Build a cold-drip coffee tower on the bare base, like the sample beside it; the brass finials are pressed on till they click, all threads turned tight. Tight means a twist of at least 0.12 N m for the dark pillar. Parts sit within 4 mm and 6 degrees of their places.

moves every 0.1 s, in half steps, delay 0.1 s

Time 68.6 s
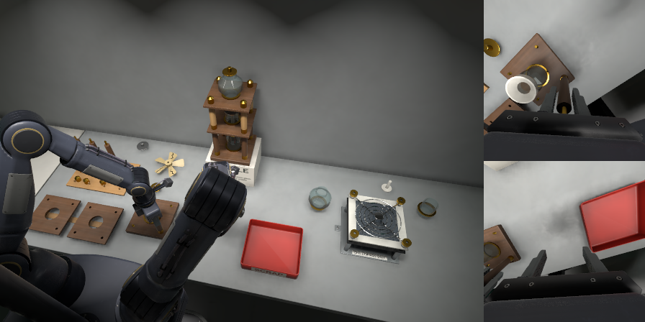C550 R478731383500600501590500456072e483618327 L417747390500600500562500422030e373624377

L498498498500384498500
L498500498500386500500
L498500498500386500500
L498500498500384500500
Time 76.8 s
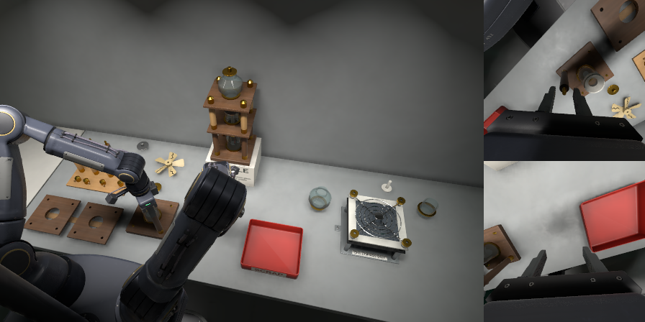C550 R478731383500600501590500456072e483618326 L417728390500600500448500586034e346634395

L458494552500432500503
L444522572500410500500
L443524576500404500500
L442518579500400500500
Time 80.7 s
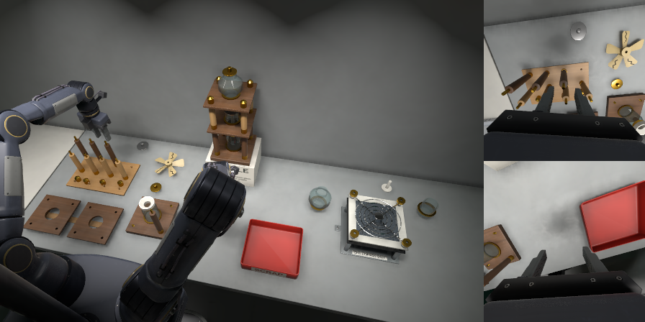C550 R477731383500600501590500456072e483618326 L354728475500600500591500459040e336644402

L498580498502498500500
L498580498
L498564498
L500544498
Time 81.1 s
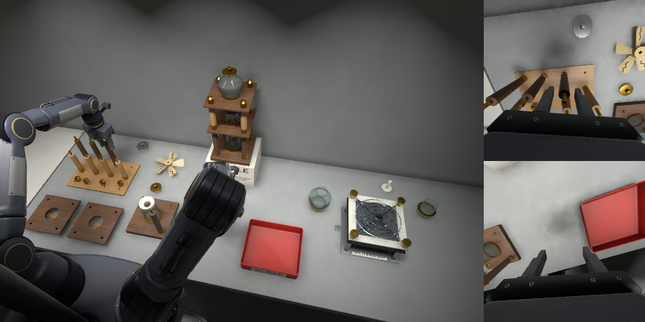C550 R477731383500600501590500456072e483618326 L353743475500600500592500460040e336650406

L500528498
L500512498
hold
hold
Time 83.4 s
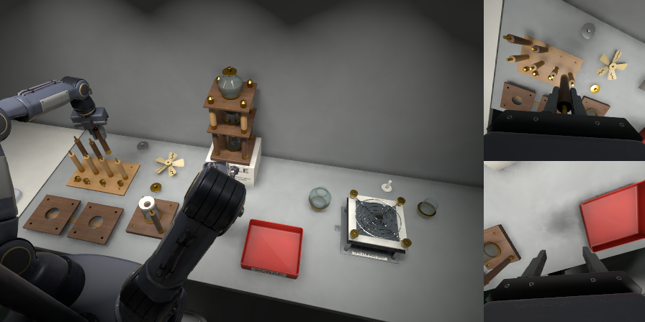C550 R477731383500600501590500456072e483618326 L360713459500600501599500517021e337629390

L536506412500402498500
L538516412500402500500
L539522409500400500500
L539528409500400498500
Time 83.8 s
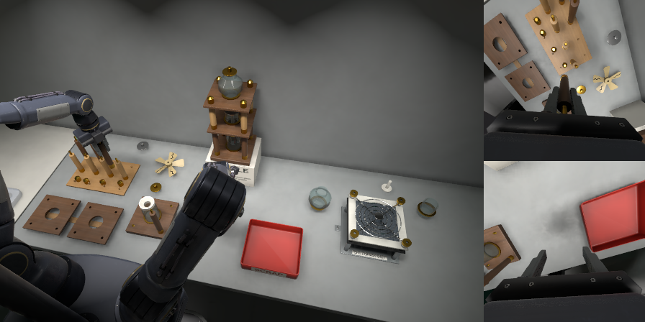C550 R477731383500600501590500456072e483618326 L369715441499600501564500577021e342619379

L536530412500402498500
L538532412500400500500
L539530409500400500500
L538530412500402500500
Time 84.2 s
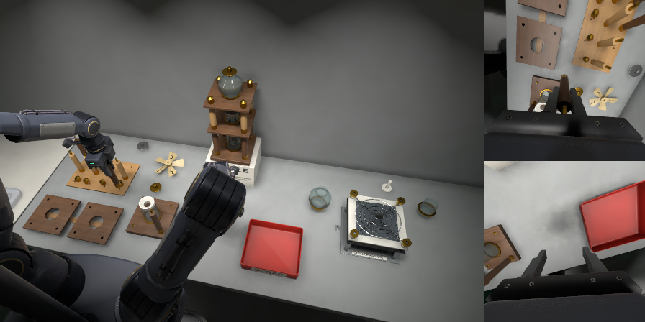C550 R477731383500600501590500456072e483618326 L377722423499600501500499600021e349614370

L538532412500400498500
L535530416500406498500
L532528421500414500500e572496447
L526522435500428500500e581502441
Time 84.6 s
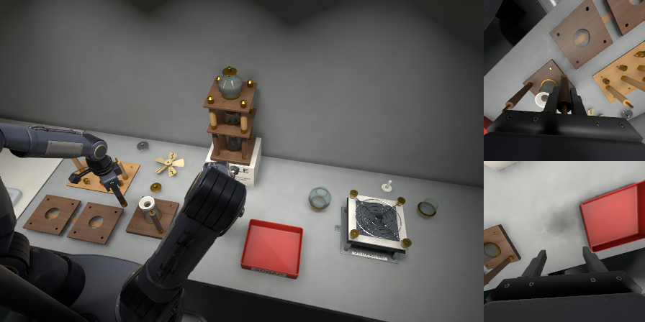C550 R477731383500600501590500456072e483618327 L385729406500600500436500577021e358611361

L521516448500444500500e574506445
L513510464500462500500e549506460
L506506480500476500500e530506477
L502502491e514504491
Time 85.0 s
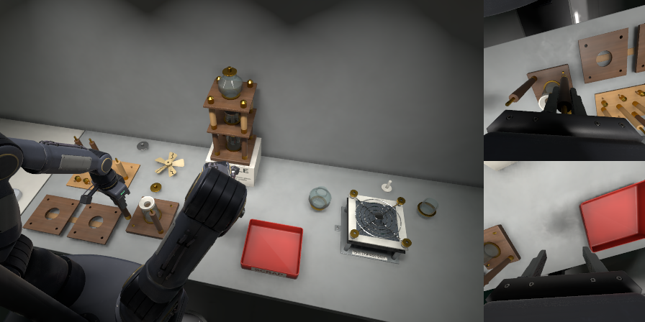C550 R478731383500600501590500456072e483618327 L389732397499600501413499549021e372612350

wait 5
L498500498
hold
hold
L498498498
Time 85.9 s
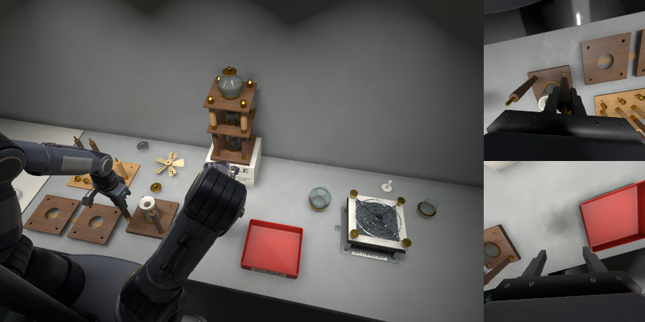C550 R478731383500600501590500456072e483618327 L389732396500600500412499547021e374613349

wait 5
L498514498e517508504
L498532498e533518511
L499546496e543526519
L499550496e542528523
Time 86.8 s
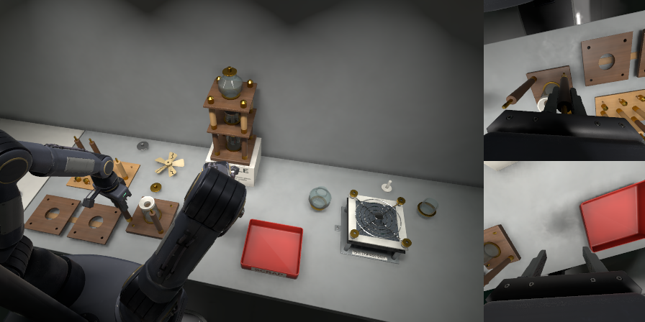C550 R478731383500600501590500456072e483618327 L389735396499600500412499547021e378614350

L498540498e533524521
L498526498e523518513
L498514498e515512505
L498508498e513508501
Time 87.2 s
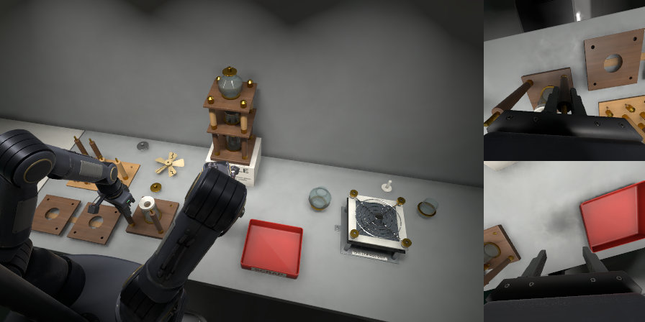C550 R478731383500600501590500456072e483618327 L389744396499600500412499547021e385619354

L498504498
hold
hold
L498502498500544500500
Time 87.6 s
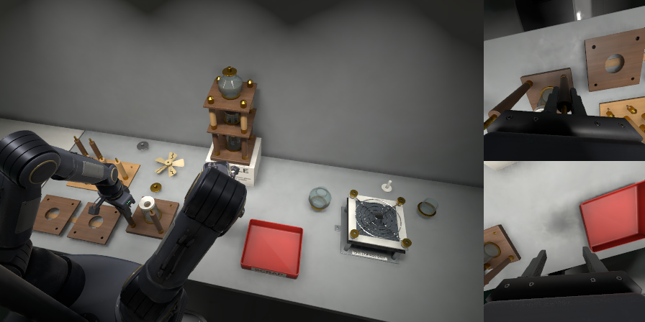C550 R478731383500600501590500456072e483618327 L389745396500600500412500547021e386620354

L498502498500590500500
L498502498500612500500
L498502498500618500500
L498502498500618500500
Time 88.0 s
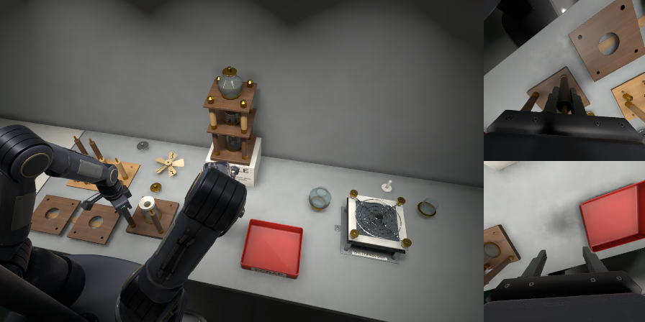C550 R478731383500600501590500456072e483618327 L389745396500600500444500583021e381618358

L498502498500616500500
L498502498500618500500
L498502498500616500500
L498502498500618502500
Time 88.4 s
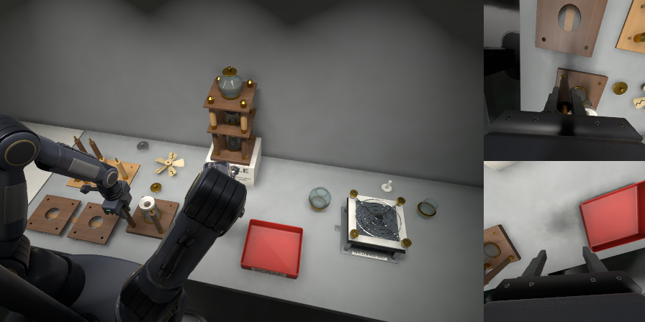C550 R478731383500600501590501456072e484618327 L389745396500600500523500597021e373617364

L498502498500618502500
L498502498500616500500
L498502498500618500500
L498502498500618502500
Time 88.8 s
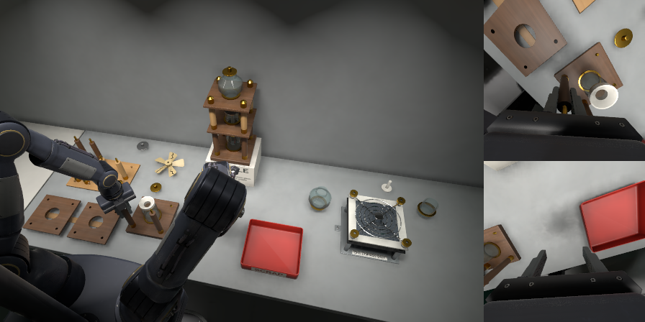C550 R478731383500600501590500456072e483618327 L389745396500600500587500550021e365617369

L498502498500614502500
L498502498500614500500e462512533
L498502498500614502500
L498502498500616502500
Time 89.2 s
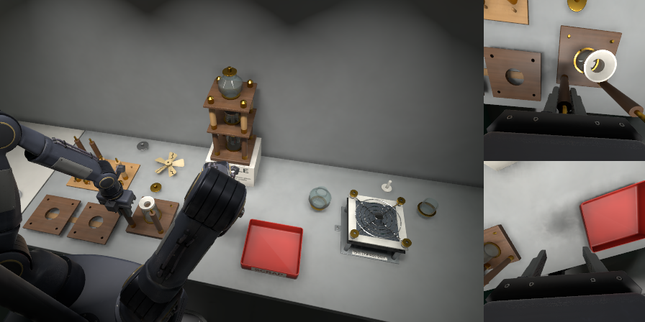C550 R478731383500600501590500456072e483618327 L389745396500600500595500470021e357618375

L498502498500618502500
L498502498500618502500
L498502498500618502500
L498502498500618502500
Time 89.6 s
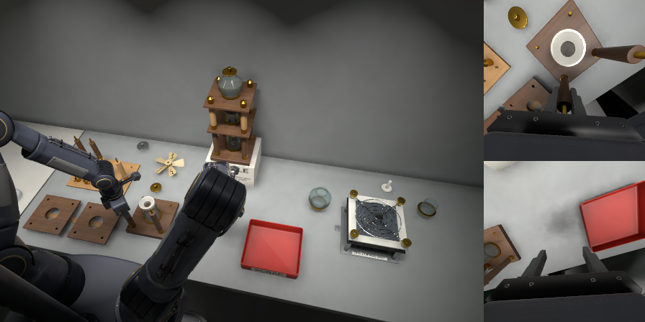C550 R477731383500600501590500456072e483618327 L389745396500600500544500410021e350621380

L500502498500616502500
L500502498500616502500
L500502498500616502500
L500502498500616502500
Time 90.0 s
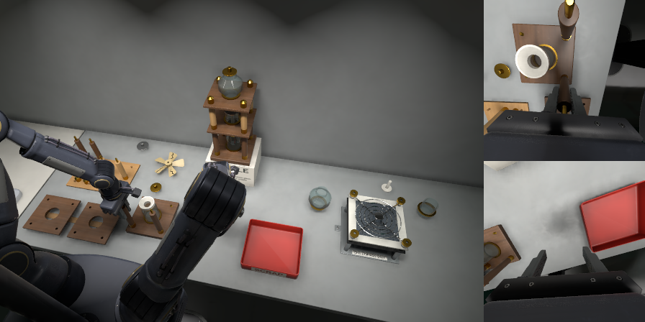C550 R477731383500600501590500456072e483618326 L389745396500600500464500407021e344624385

L498502498500616502500
L498502498500618502500
L498502498500616502500
L500502498500618502500
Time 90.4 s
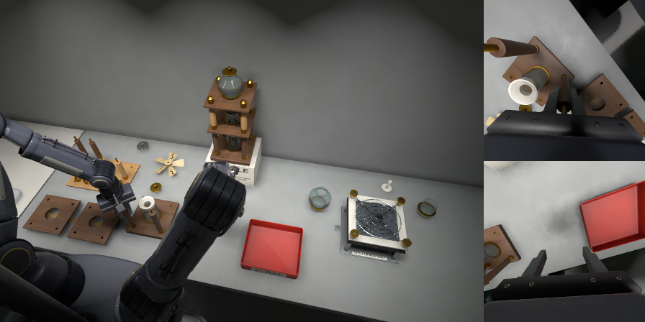C550 R477731383500600501590500456072e483618326 L389745396500600500407500462021e338628389

L500502498500616500500
L498502498500616500500
L498502498500610500510
L498502498500570500509
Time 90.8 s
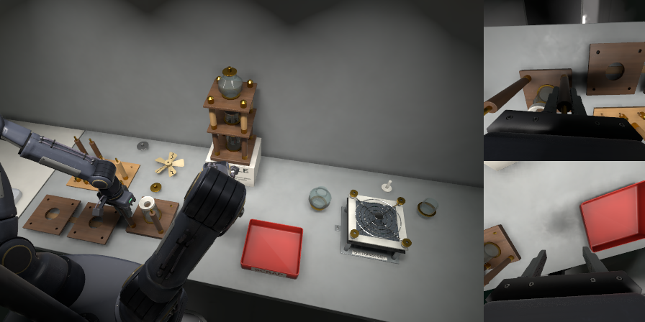C550 R477731383500600501590500456072e483618326 L389745396500600500410500543021e333632393

L498502498500528502500
hold
hold
L500500498
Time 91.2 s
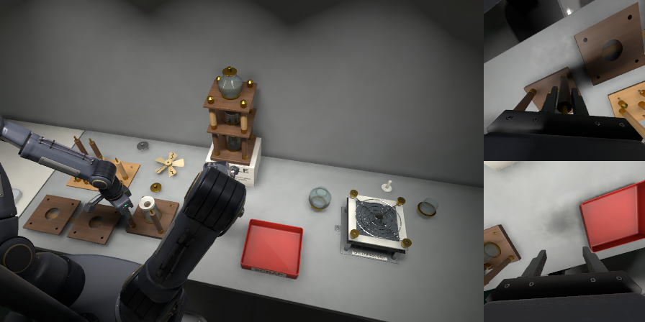C550 R477731383500600501590500456072e483618326 L389746396500600500427500568031e332634394

L500498498502494500500
L500498498502456500500
L498498498500412498500
L500500500500390498500e516484488
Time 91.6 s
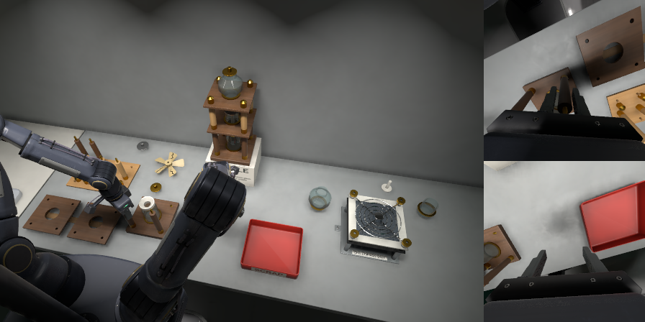C550 R477731383500600501590500456072e483618326 L389746396499600501419499559030e333633394

L500500500500386500500
L498498498500386500500
L498498498502386500500
L500498498502386500500
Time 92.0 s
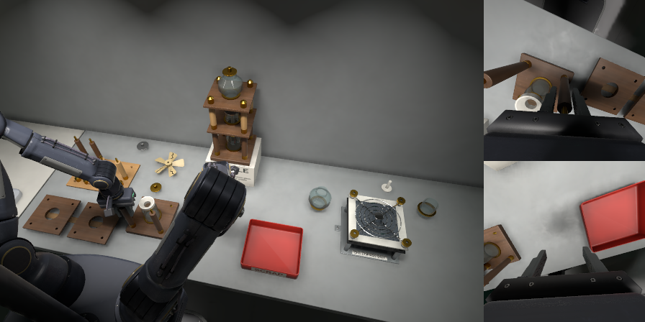C550 R477731383500600501590500456072e483618327 L389746396500600500401500483030e337629391

L500498498500386500500
L500498498500384500500
L498500498500384500500
L498500498500384500500
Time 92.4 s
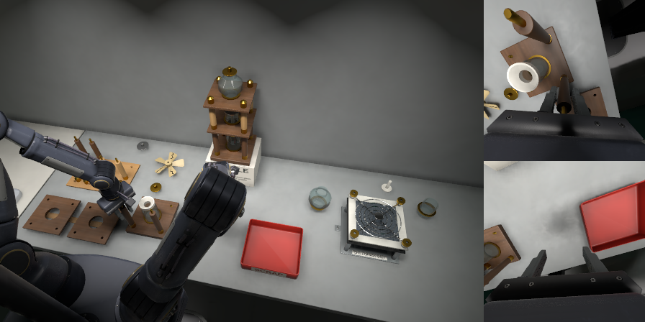C550 R477731383500600501590500456072e483618327 L389746396500600500444500417030e342625386

L500500498500384500500
L500498498502386500500
L500498498502386500500
L498498498500386498500
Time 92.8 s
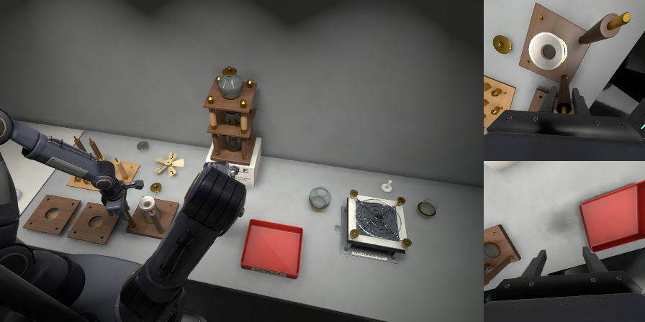C550 R477731383500600501590500456072e483618327 L389746396499600500523501403030e349622382

L498500498500386498500
L498500498500388500500
L500500498500388500500
L500498500502384500500
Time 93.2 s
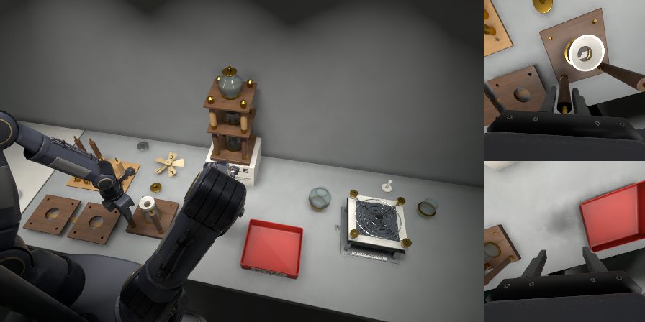C550 R477731383500600501590500456072e483618327 L389746396500600500586500450030e356619377

L498498498502384500500
L497498497500384500500
L498500498500388500500e529498481
L500500498500388500500
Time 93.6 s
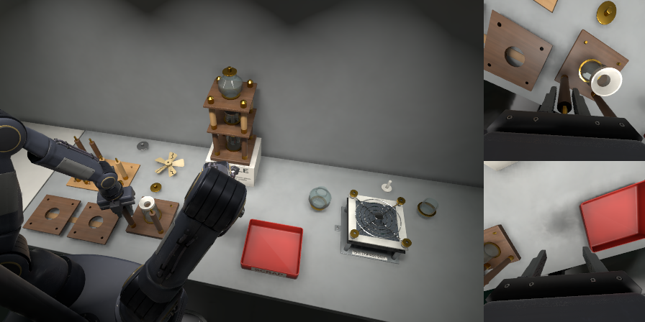C550 R478731383500600501590500456072e483618327 L389746396500600500595500530030e363617371

L500500498500386498500
L500498498502384498500
L498498498502386500500
L498498498500386500500
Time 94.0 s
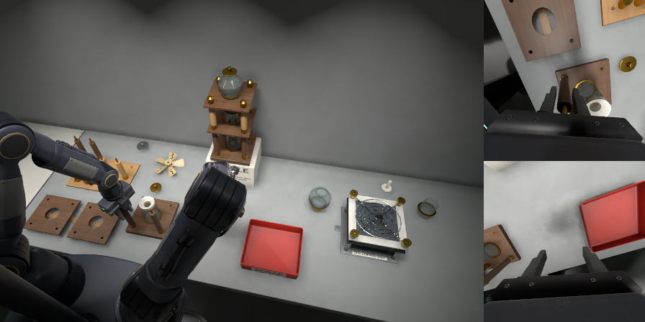C550 R478731383500600501590500456072e483618327 L389746396500600500544500590030e370617367

L498500498500386500500
L498500498500388500500
L498500498502386500500
L500498498502384500500
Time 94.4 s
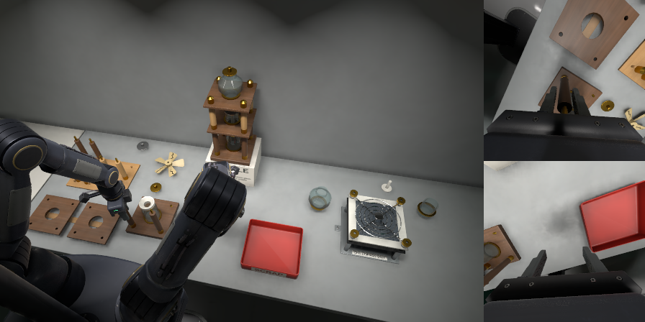C550 R478731383500600501590500456072e483618327 L389746396500600500464500593030e379618360

L500498498500392500500
L498500498500432500500
L498500498
hold
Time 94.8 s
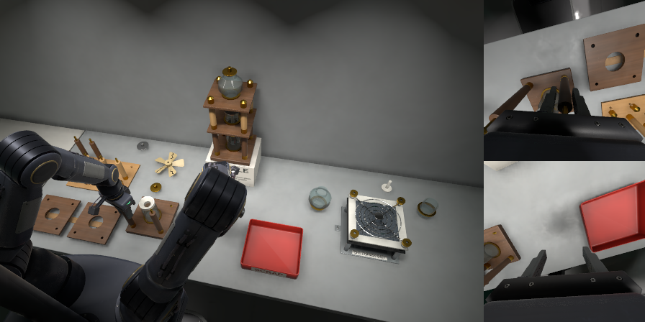C550 R478731383500600501590500456072e483618327 L389746396499600500412499548030e387621355

L498498498500500500470
hold
hold
hold
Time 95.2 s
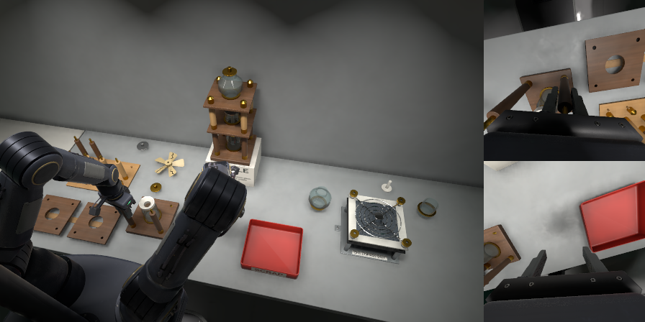C550 R478731383500600501590500456072e483618327 L389746396499600500411499546022e387621354

hold
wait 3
L500500498500546500500
L500500498500592500500
L500500498500614500500
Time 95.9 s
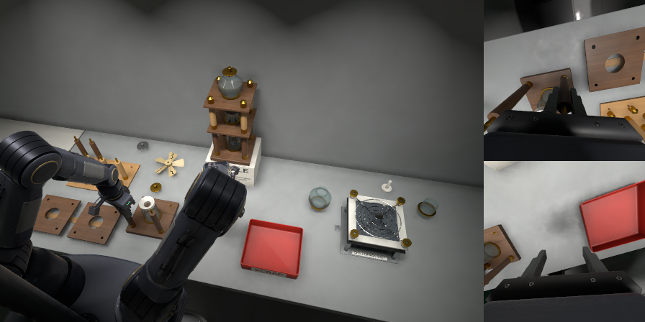C550 R478731383500600501590500456072e483618327 L389746396500600500417500555021e386620355

L500500498500616500500
L500500498500618500500
L500500498500616500500
L500500498500616500500
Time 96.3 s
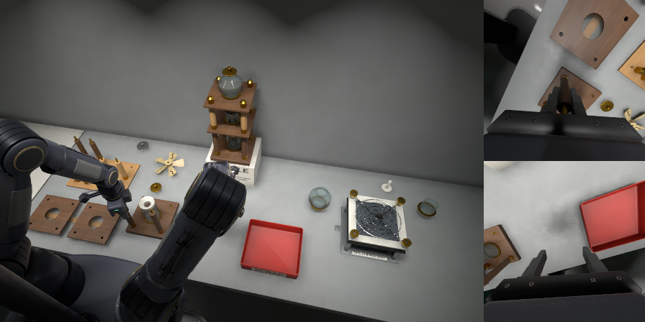C550 R477731383500600501590500456072e483618327 L389746396500600500483500599021e377618361

L500500498500614500500
L500500498500614500500
L500500498500616500500
L500500498500614500500
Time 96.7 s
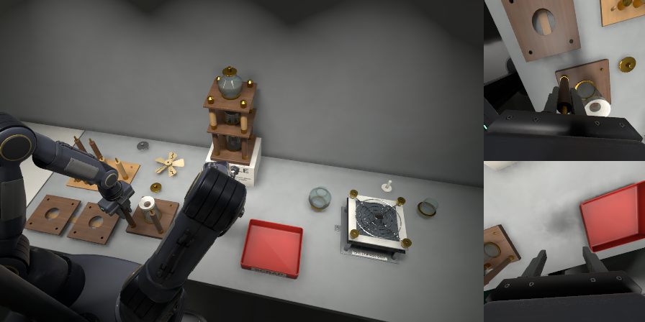C550 R477731383500600501590500456072e483618327 L389746396500600501561500579021e369617367

L499500496500616500500
L499500496500614500500
L499500496500614502500
L499500496500616502500
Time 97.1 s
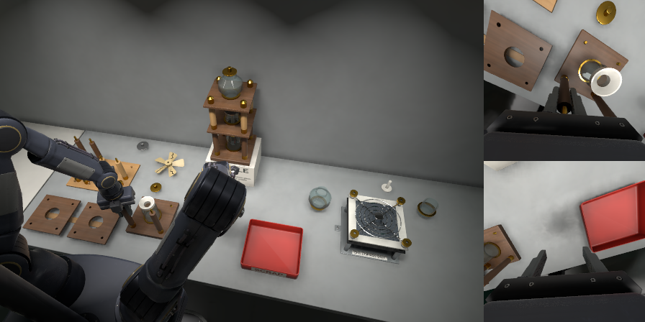C550 R477731383500600501590500456072e483618326 L389746396500600501599500510021e362618372

L497500497500614502500
L497500497500612502500
L497500497500614502500
L497500497500616502500
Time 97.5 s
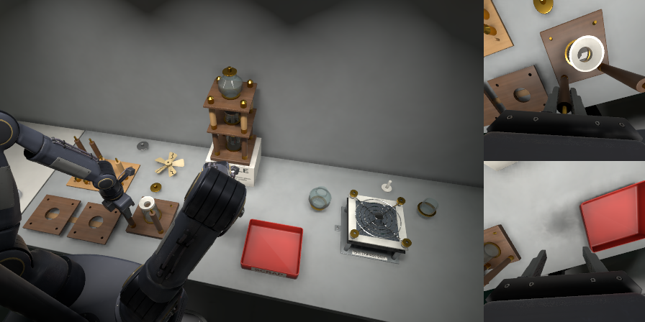C550 R478731383500600501590500456072e483618326 L389746396500600501575500434021e355619377

L497500497500614502500
L497500497500616502500
L498500498500614502500
L498500498500614502500
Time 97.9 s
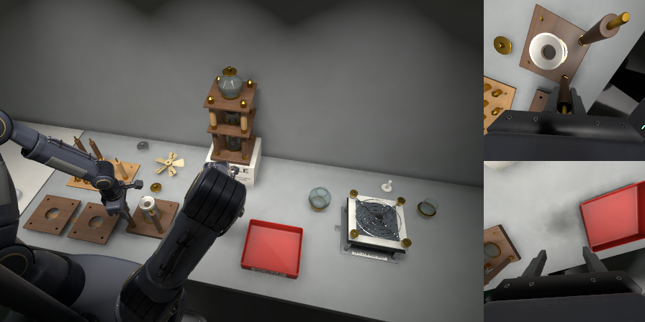C550 R477731383500600501590500456072e483618326 L389746396501600500502500400021e348622383

L498500498500614502500
L498500498500614502500
L498500498500612502500
L498500498500614502500
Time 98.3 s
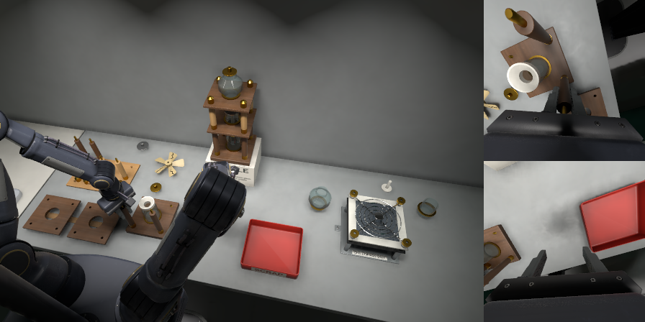C550 R477731383500600501590500456072e483618326 L389746396500600500429500430021e341626387

L498502498500614502500
L498502498500616502500
L498502498500614502500
L498502498500614500500
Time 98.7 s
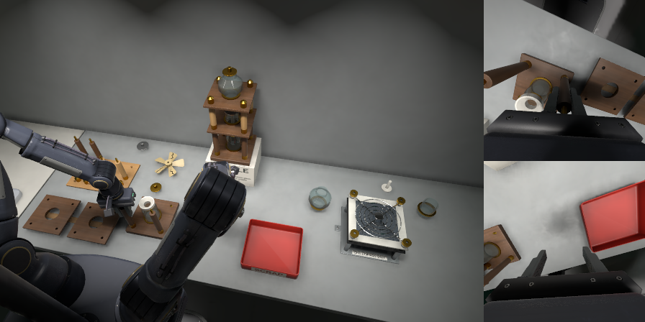C550 R477731383500600501590500456072e483618326 L389746396500600500400500504021e336630391

L498502498500608500510e476526520
L500500498500570500509
L500500498500528500500
hold
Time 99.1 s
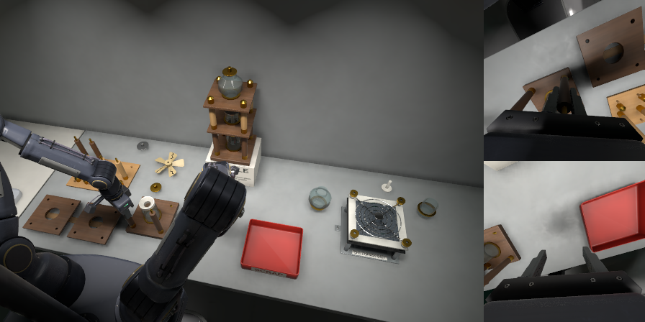C550 R477731383500600501590500456072e483618326 L389746396500600500426500567022e332635395

L498500498502492500500
L498500498502452500500
L500500498500412500500
L500498498500388500500
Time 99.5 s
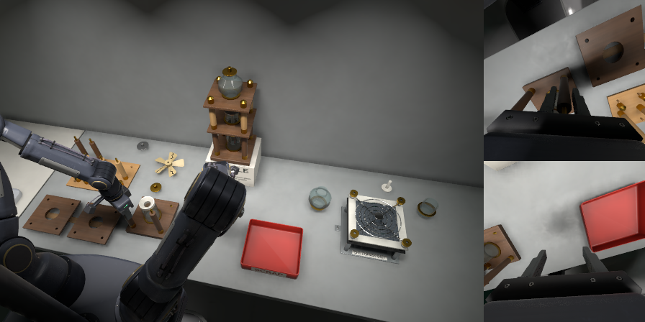C550 R477731383500600501590500456072e483618326 L389746396500600501420500560030e332634394

L500498498500386500500
L500498498500384500500
L500498498502386500500
L498500498502386500500
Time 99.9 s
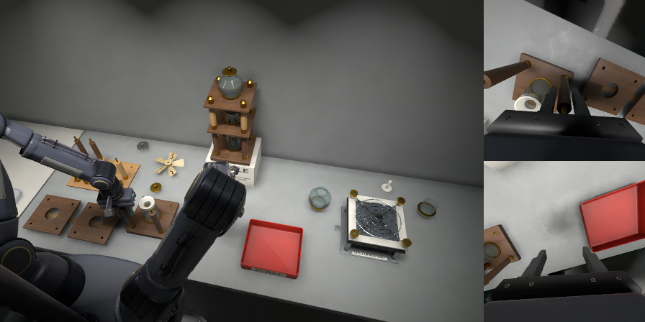C550 R477731383500600501590500456072e483618326 L389746396500600500401500483030e337629391

L498500498500386500500
L500498498500384500500
L500498498500384500500
L500498498502388500500
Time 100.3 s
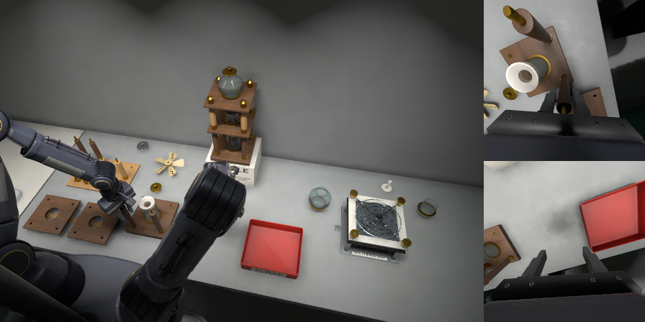C550 R477731383500600501590500456072e483618326 L389746396499600500445500416030e343625386

L498500498502384498500
L498500498500386498500
L498498498500384500500
L500498500500386500500
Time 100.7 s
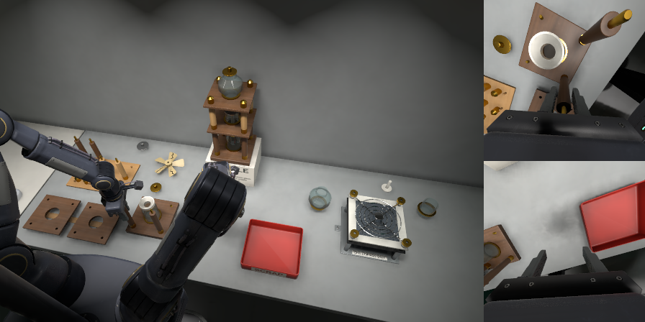C550 R478731383500600501590500456072e483618326 L389746396500600500524500403030e349622382

L500498498500388500500
L498500498500388500500
L498500498502388500500e530492479
L500500498502386500500
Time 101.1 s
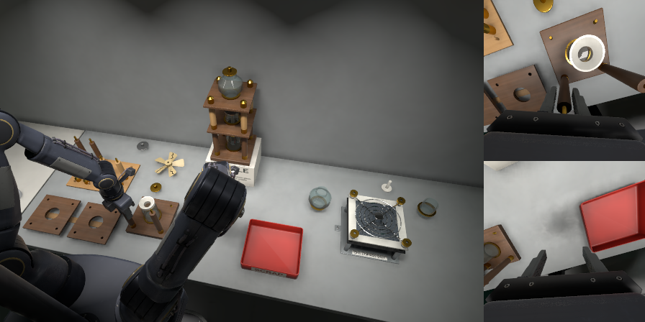C550 R478731383500600501590500456072e483618326 L389746396500600500587500451030e357619377

L499498496500384500500
L500498498500384498500
L498498498502384498500
L498500498502386500500
